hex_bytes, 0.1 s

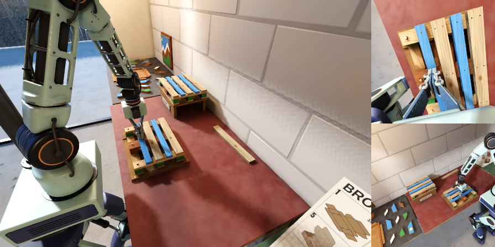R -224 548 665, 1 100 0, 92 -1 39, 0. Base. Camera 630, -1 59 81, 100 1 0

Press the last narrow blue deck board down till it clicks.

8008007D4800800800FF9800800800
